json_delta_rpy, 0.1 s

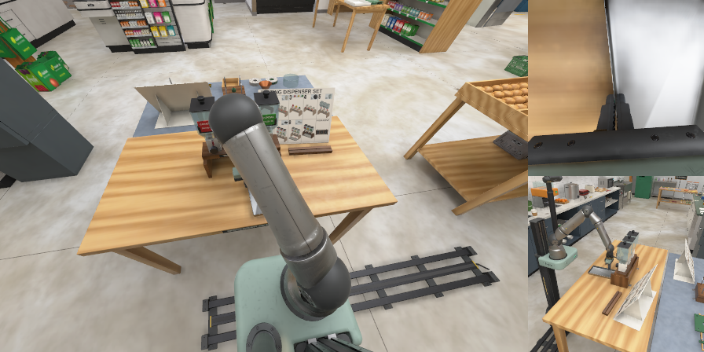R 503 141 20, 0 0 -100, 6 -100 0, 3. Base. Camera 6 138 740, 59 -10 -80, -16 -99 0

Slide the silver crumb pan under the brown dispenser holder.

{"arm": {"position": {"x": -1.8, "y": 1.3, "z": 0.0}, "rotation": {"roll": 0.0, "pitch": 0.0, "yaw": 2.0}, "grip": 0.00}}
